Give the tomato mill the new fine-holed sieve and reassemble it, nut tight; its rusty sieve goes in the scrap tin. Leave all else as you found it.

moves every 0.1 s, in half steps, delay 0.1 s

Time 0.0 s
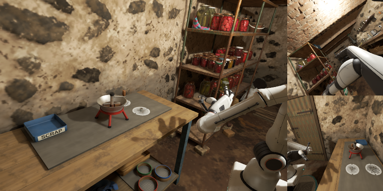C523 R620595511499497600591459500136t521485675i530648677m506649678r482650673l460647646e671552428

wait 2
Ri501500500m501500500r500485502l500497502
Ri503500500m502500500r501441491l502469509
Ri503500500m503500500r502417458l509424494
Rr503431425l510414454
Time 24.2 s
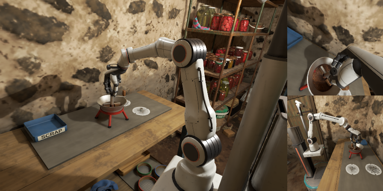C523 R458608516500600500435500576039t522536677i534596678m509596678r486557594l469555585e546521415

Rt500504500i500494500m500495500
Rt500504500i500494500m500495500
Rt500504500i500494500m500495500
Rt499499500i500494500m500495500
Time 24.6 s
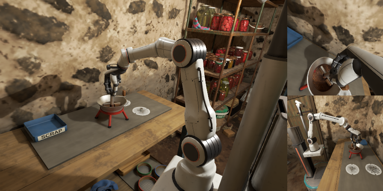C523 R458608516500600500435500576027t522541677i534588678m509590678r486557594l469555585e545521415

Rt500502500i499498500m500499500
Rt500509498i499497499m500498499r500500498l501501499
Rt501517496i498495498m500496498r500500496l501501496
R504500498500496500500t502520495i499491497m500493497r500500496
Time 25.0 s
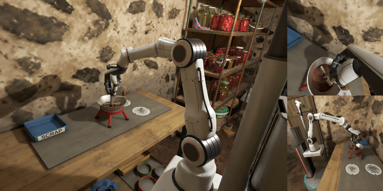C523 R458608516500600500435500576023t522542677i534586679m509588678r486557593l470556584e545521415

R504498498500480500500t501518495r500500496l501501496
R502498499500462500500t501518495i498490497m499491497r500500496l501501496
R502498499500452500500r500501496
R503498501498448501500r500501496l500501497
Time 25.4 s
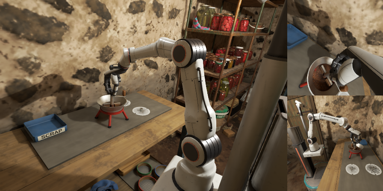C523 R459608516501600500425500566021t522544677i534586678m509587678r486557588l470557579e546522416

R501498502499446503500r500501496l500501497
R501498502499440503500
R503498501498438501500r500501496l500501497
R503498501498444501500
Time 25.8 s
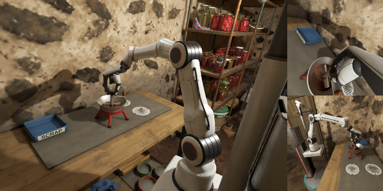C523 R459608516500600501405500530021t522544677i534585678m508587678r486558583l470558575e544525424

R501496502498458501500
R500494500498478501500r499502498l500501499
R500494500
R502492499
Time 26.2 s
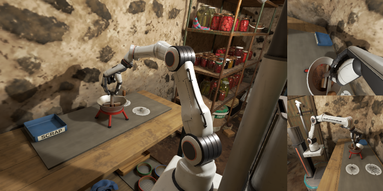C523 R459608516500600500400500499021t523544677i534585678m508586678r486559580l469559573e541530432

R502492499
hold
hold
Rt499518495i499490497r500501500
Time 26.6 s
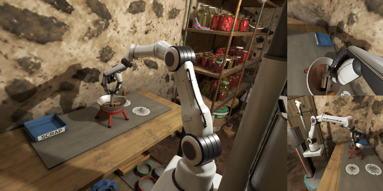C523 R459607516500600500400500499021t523544677i534585678m508586678r486560580l469560572e542530432

hold
R500496500
R500490500
R495484498500504500500
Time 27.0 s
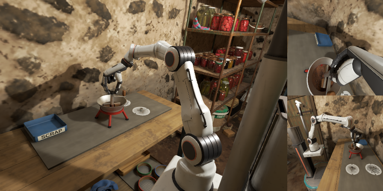C523 R459606516500600500400500499021t522544677i534585678m508587678r486561580l469560572e541530432

R481478494500508500500
R463478490500510500500
R442486485503514501500
R426494480503518501500
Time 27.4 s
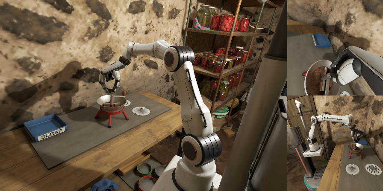C523 R454603515500600499400500504020t520544677i535584678m508587678r486561580l469560572e540530431

R411498477501520502500
R406506477501520502500
R413520481501522502500
R423536482503522501500
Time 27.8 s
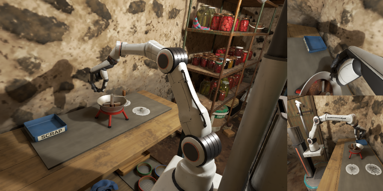C523 R434604511501600499402501520020t520544677i535584678m508587678r486561580l469560572e531534430

R432556484503522501500
R444572484502522504500t503518495m500491496
R455584488502522504500
R458590489501522502500
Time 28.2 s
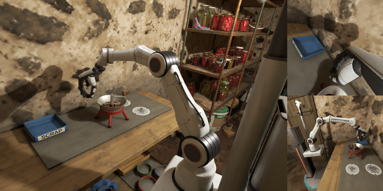C523 R421615509501600499406501534020t520544677i535584678m508587678r486561580l469560572e525536429

R458594489503520501500
R458594489503520501500
R462592488501520502500
R468588492501518502500
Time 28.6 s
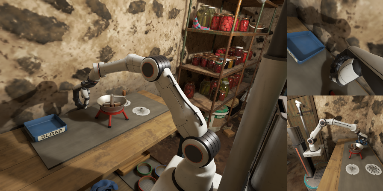C523 R410637506501600499414501551020t521544677i535584678m508586678r486561580l469560572e515544430

R477574494504512503500
R484556495504508503500
R494534497
R499516498
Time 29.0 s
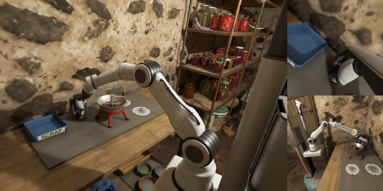C523 R405651505500600500418500557020t521544677i535584678m508586678r486561580l469560572e511549431

R502504499500502500500
hold
hold
Rt502515496i498492497m501493497
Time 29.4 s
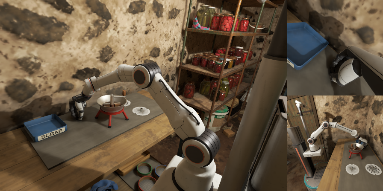C523 R405653505500600500419500558020t521544677i534584678m508586678r486561580l469560572e510550431

Rt501506499i499497499m500497499
R504500500t500499500i500501500m499500500
Rt500499500i500501500m499501500
Rt500498500i500502500m500502500
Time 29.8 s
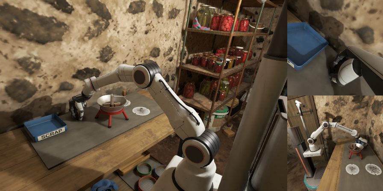C523 R405653505500600500419500558023t521542677i535586678m507587678r486561580l469560572e510550431

Rt500498500i500502500m501502500
Rt500495500i500505500m500505500r500500501l500500501
R502500499t500491500i500512500m501509500r500498506l500500504
Rt500497500i499506500m501502500r500498505l501497507
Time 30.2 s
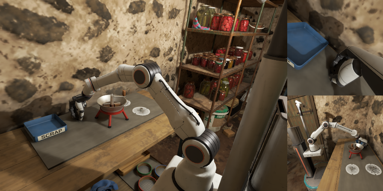C523 R405653505500600500419500558029t521540677i535589678m508591678r486560580l468560573e510550431

R504492498503500501500t500494500i499508500m501502500r500499503l501498505
R506480499507500501500i499505500r500497505l502496505
R513456500513502500500t500499500i499501500r500497505l501498504
R524436498522506499500t500503500i500497500r500498505l501498504
